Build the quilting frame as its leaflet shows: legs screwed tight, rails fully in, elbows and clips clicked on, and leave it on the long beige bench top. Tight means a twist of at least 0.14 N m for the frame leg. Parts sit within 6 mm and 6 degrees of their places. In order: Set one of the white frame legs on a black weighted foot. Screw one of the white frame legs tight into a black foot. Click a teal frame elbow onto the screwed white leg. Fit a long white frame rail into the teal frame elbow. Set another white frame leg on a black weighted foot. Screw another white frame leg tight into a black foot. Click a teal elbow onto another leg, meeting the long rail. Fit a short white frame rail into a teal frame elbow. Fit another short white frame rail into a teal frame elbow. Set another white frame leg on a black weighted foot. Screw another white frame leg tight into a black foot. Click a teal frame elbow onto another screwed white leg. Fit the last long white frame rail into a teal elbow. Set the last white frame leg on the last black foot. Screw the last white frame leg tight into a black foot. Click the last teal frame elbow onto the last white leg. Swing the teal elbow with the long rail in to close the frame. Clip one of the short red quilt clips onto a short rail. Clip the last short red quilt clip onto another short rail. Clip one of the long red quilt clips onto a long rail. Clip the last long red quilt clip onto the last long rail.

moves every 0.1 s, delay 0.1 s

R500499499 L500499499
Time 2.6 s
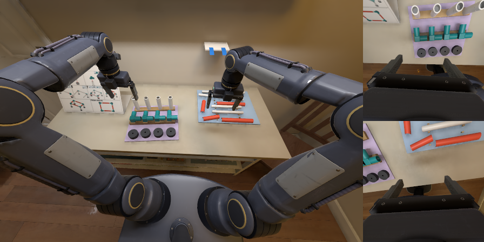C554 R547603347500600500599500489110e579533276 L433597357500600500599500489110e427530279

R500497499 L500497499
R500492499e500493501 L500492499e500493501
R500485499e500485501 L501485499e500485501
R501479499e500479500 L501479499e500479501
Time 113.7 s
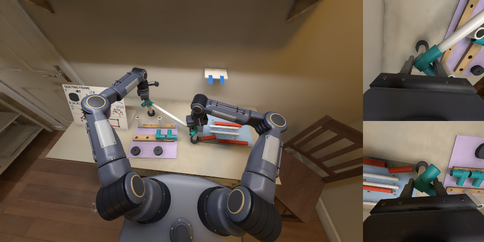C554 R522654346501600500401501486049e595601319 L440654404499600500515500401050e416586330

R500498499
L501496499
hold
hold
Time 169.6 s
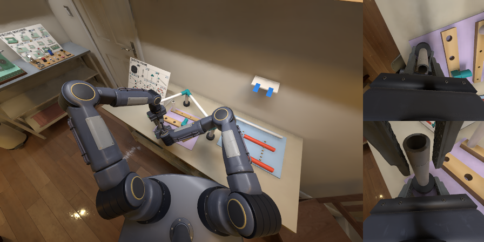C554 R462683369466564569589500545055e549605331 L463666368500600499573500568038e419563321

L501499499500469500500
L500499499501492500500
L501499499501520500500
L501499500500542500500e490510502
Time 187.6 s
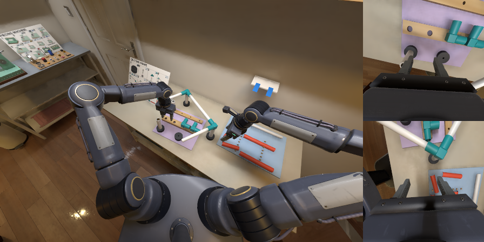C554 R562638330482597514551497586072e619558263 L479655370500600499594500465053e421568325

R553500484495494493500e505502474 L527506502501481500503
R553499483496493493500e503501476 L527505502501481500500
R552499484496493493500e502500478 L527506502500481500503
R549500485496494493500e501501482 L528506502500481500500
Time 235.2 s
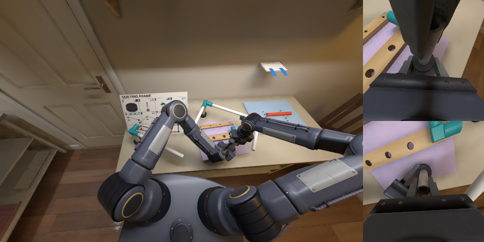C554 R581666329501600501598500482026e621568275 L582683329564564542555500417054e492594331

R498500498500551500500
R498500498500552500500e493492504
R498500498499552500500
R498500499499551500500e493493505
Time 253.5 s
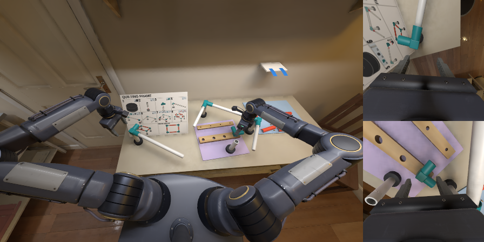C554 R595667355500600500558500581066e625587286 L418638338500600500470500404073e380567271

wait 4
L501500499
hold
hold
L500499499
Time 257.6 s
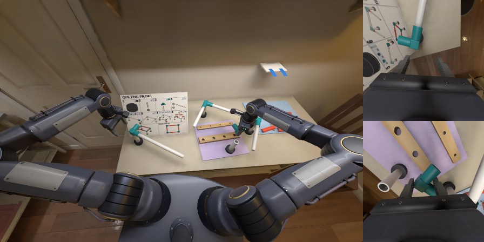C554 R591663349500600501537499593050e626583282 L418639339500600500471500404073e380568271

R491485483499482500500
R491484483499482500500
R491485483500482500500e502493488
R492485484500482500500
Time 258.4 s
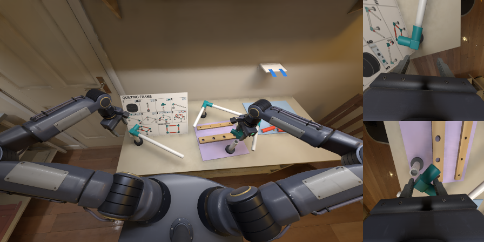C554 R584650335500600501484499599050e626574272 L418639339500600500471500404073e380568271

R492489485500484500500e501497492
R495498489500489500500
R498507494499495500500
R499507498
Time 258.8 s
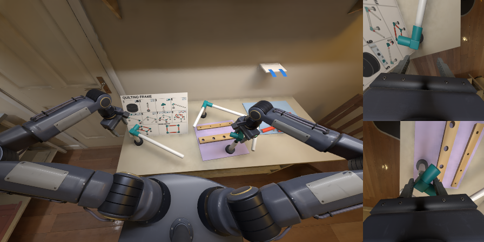C554 R581648330500600501464500593050e627572268 L418639339500600500471500404073e380568271

R499502499
R500499499501500500500
hold
hold
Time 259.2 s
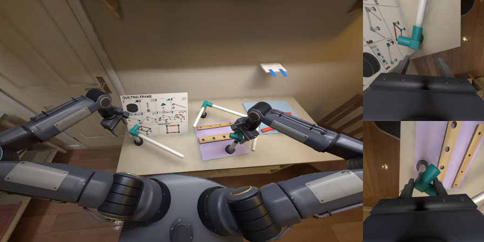C554 R581649330500600500464500593050e627573269 L418639339500600500471500404073e380568271

hold
hold
hold
R501500499
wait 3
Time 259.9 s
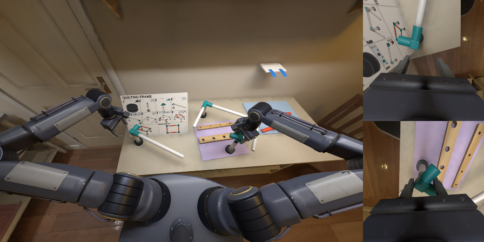C554 R581649330500600500464500593050e627573268 L418639339500600500471500404073e380568271

R500503499
R499507499499500500500
R499509499
R500509499
R500509499
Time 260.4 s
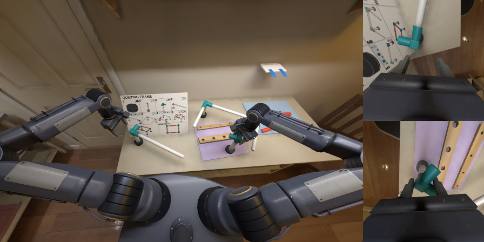C554 R581652330500600499464501593050e627574270 L418639339500600500471500404073e380568271

R500509499
R501508499
R501506499
R501505498
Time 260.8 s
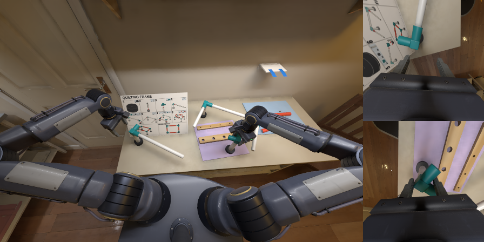C554 R581655330500600500464500593050e628576271 L418639339500600500471500404073e380568271

R501505499500500499500
R501505499
hold
R501504499
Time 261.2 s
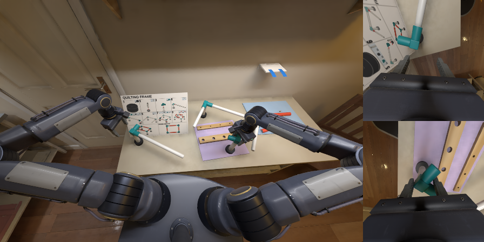C554 R581656330500600500463500593050e628576271 L418639339500600500471500404073e380568272

R501500499e501503500
R501494499
R501487499
R500482499
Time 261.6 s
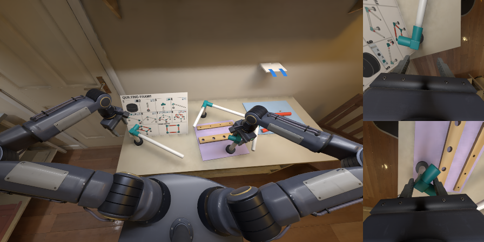C554 R581654330501600500464501593050e628576270 L418639339500600500470500404073e380568271

R500484499
R500486499
R500491499
hold
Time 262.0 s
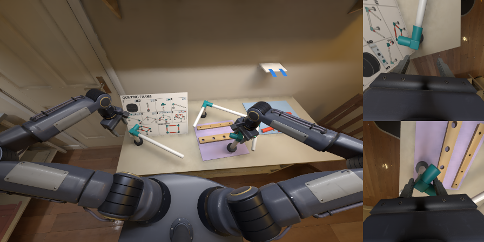C554 R581648330501600500463500593050e627572269 L418639339500600500471500404073e380568271

hold
R505498492 L502501500500505500500
R510498484 L504502501501510500497
R517498474500501500500e505496470 L505502502501514500500
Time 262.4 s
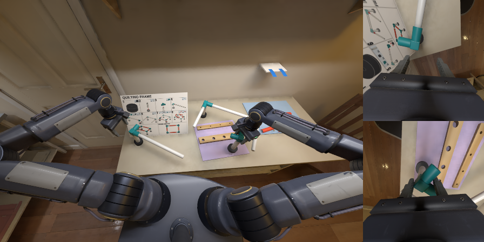C554 R582648328501600500464500593050e627571267 L418640339500600500466500406073e380568271

R522498467 L506502503500517500500
R525498462499502500500 L506503503500517500500
R527499459499502500500 L506503503500517500500
R528499457e494494444 L506503503500517500500
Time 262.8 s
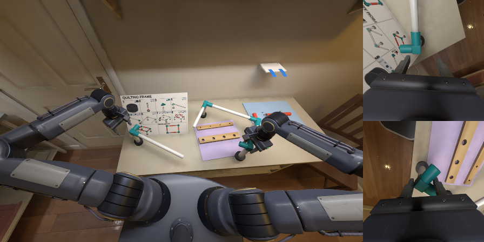C554 R592648314501600500466500594050e628569250 L421641341500600500444500417070e379571275

R527499458500501500500e492498445 L506503504500518500500
R526500460500502500500e489500449 L506503504500518500497
R522503466 L506503503501517500500
R514507475 L506503503501517500500e498510508
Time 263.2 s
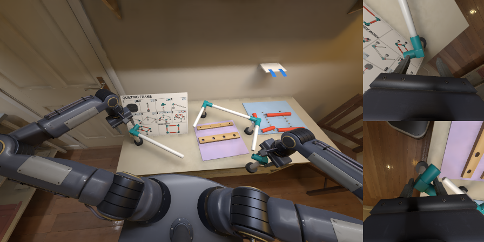C554 R604649297500600500467500595050e624567227 L424642343500600500424500435070e378575279

R505509486499501500500 L506503503500517500500e498510509
R498509495 L506504504500518500500e500509510
R494506501 L505503504500516500500e500507508
R495502501 L505502503500514500500e500506507
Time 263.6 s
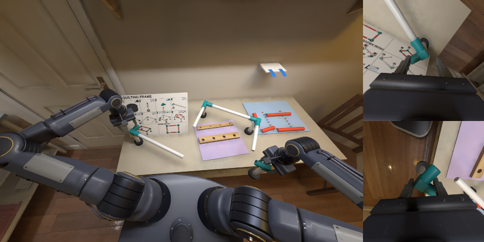C554 R605653292500600499468501595049e623569220 L426644344500600500410500457067e378578283

R498499500 L503501501500510500500e500504505
L502501500500505500500
hold
hold
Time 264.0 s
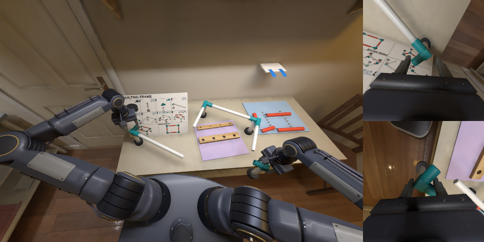C554 R604654292500600499468501595049e624569221 L428645345500600500405500468067e378580285

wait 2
L500507497501501500500
L500516496
L499521497
L499522499
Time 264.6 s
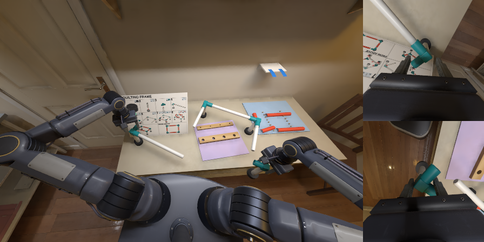C554 R604654292500600499468501595049e624569221 L428648345500600501405500469067e377582285

L500521499e497513503
L500516499e498512503
L500508499
hold
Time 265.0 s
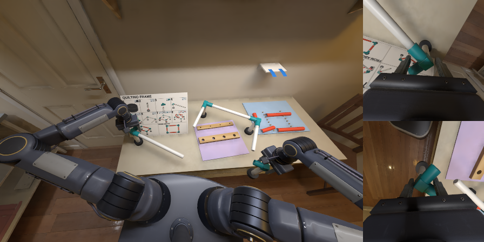C554 R604654292500600499468501595049e624569221 L428657345500600501405500468067e376587286

hold
L499499499500500500460
L499500499500500500460
L500500499500500500460
hold
L500499499
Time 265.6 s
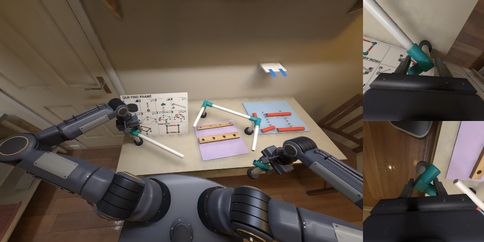C554 R604653292500600499468501595049e624569221 L428658345500600501405500469062e376587286

L499499499500500500460
L499499499500500500490
L500499499500500500490
L500499499500500500490
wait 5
R499498499 L500492499
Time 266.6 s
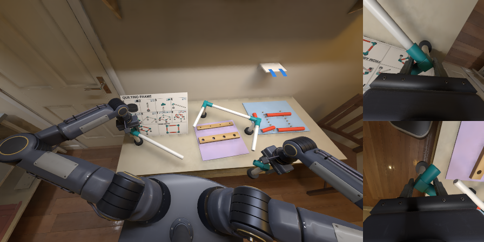C554 R604653292500600499468501595049e624569221 L428658345500600500405500469050e376587286

L500485499
R499498499 L505482499
L513483498
L526489496e507497515
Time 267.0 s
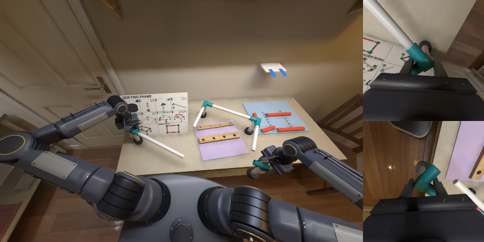C554 R604653292500600499468501595049e624569221 L429653344500600500405500469050e377584286

R500499499 L538495495
L548499494
L554499494e521498538
L554498493e524502540
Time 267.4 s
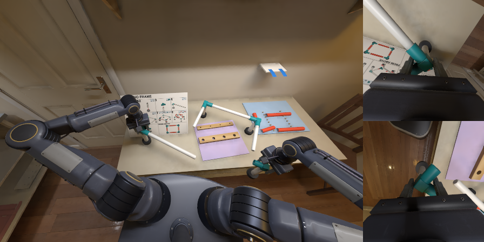C554 R604654292500600499468501595049e624569221 L446652343500600500405500469050e382583296

L555498493e529502541
L556498493e534501542
L554498493500499499500e537501539
L555498493e542502538
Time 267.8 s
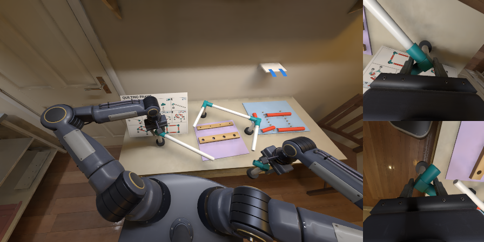C554 R604654292500600499468501595049e623569221 L470652340499600500405500468050e394583314

L555499493e545503535
L554498494e548503531
L553498493e549503527
L551498493501500499500e550504523
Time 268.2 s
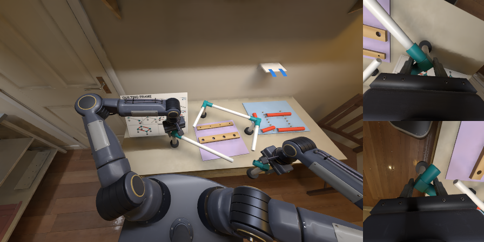C554 R604654292500600499468501595049e623569221 L494652338500600500405500468050e414584329

L545498494
L533499496
L520498497
L509498498
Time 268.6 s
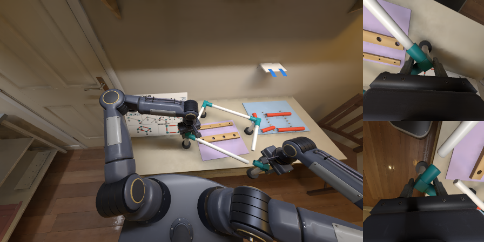C554 R604654292500600499468501595049e623569221 L511652336500600501405500468050e432585337

hold
hold
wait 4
R498497499 L498497500
hold
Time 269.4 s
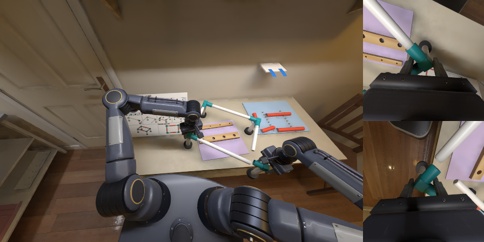C554 R604654292500600499468501595049e623569221 L513652335500600501405500468050e435585338

R498498499 L498498499
hold
hold
R495498501501500499500 L499498500499499499500
R492497502 L499498500498498499500
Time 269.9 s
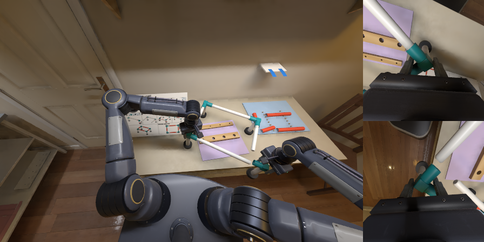C554 R604654292500600499468501595049e623569221 L513652335500600501405500468050e435585337

R491497503501500500500
R492498503
R492498502 L499498499500500499500
R493498501
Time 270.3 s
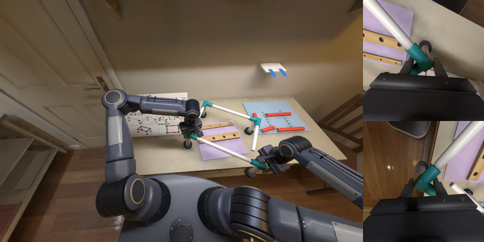C554 R600654294501600501468500595049e623568223 L513652336501600500406500466050e434585337

hold
R498498500
hold
hold
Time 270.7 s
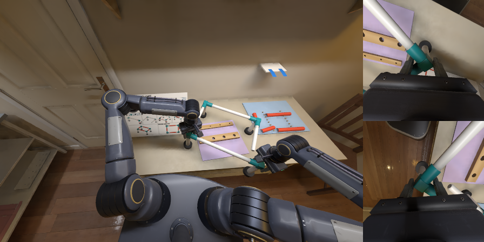C554 R599654294500600501468500595049e624568225 L512652336501600500406501466050e434585337

R494498501 L499500499
R489498504 L499502499
R487498505 L499503499
R488497505 L499502499
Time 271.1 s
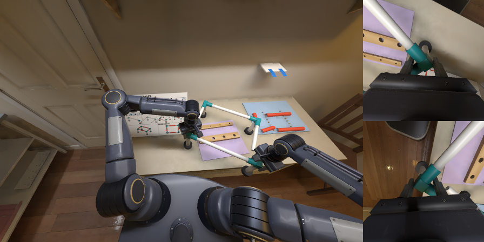C554 R596654296501600501468500595049e624567227 L513653336501600500406501466050e434586338

R490497504
R491498503
R492498502
R492498502
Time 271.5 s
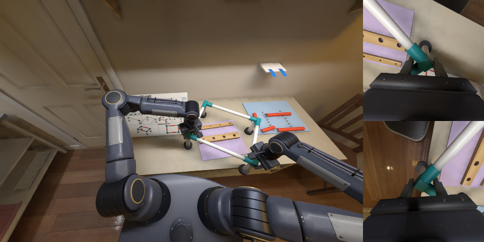C554 R592654297500600501468500595049e625566231 L513654336501600499406501466050e434586338

hold
hold
hold
R500500504497500502500 L502500502497500501500
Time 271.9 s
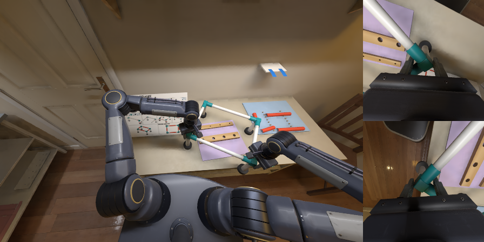C554 R591654298501600500468500595049e625566233 L512654336501600500406501466050e434586338

R501503507494500503500 L503503506493500503500
R502504509493500503500 L504505507492500503500
R502503507494500503500 L503504506494500502500
R500501504496500502500 L501501502496500501500
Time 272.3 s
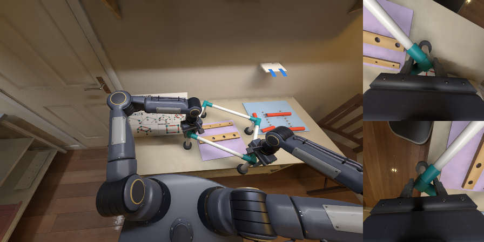C554 R593656301497600492468507595049e627569239 L513656339497600491406494466050e437589339

R499499501499500501500
hold
hold
hold
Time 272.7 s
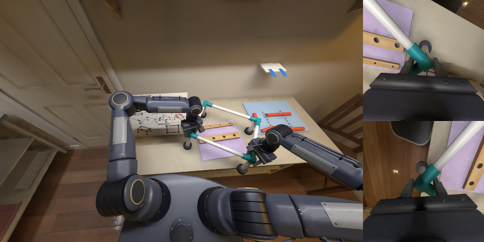C554 R593656302496599490468508594049e628570242 L514657339496599489406493466050e438590339

R499497500 L501498502500501500500
R500497502499501501500 L502497504e506505502
R501497503 L503497504e506505502
R501498504 L502498504500500500500e504502501
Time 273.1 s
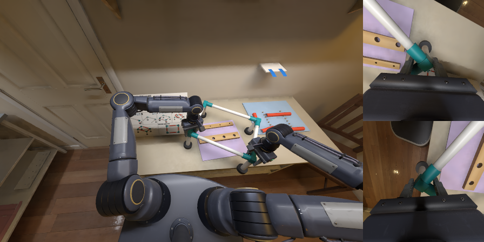C554 R593656302495599489469509595049e628571242 L514657341496599489406492467050e439591340

R500498504 L502498503
R501498504 L501498503
R501498504 L502498503
R500498503 L501498503
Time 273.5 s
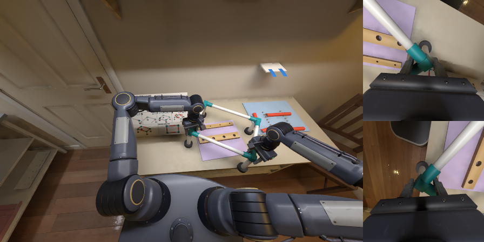C554 R594656304495599489469509595049e629571243 L515657342496599489406492467050e440591340

hold
R499497500
hold
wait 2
R499498501503500498500 L500498500503500498500
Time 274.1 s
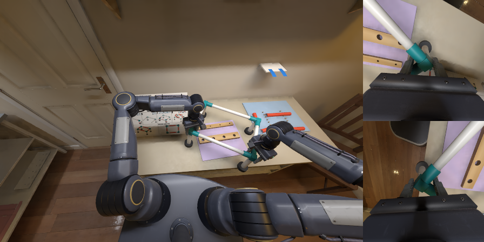C554 R595656305495599489469509595049e629572244 L516657343496599489406492467050e441591340

R499499502506500497500e500500495 L501499501506500497500
R499499502507500497500 L501498502507500496500
R500499502507500497500 L501498502507500497500
R501498505 L503498505504500498500
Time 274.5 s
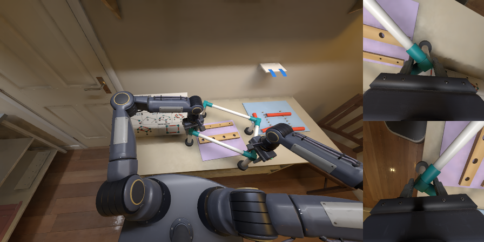C554 R595657306498600496469503595049e629571242 L516657344499600496406498467050e439590340

R502497508 L504499507
R503498510 L504499509
R503498509 L504498508
R502497507 L503497506
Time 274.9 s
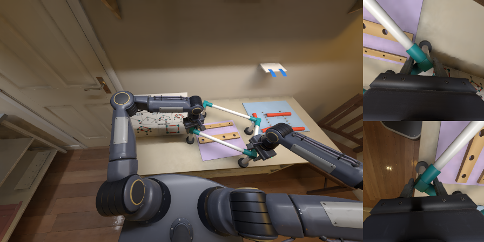C554 R597657309500600499469501595049e629572243 L518657347501600499406500467050e440590339

R501497505 L502498505
R500498504 L502498504
R500498503 L502498502
R499498501 L500499500
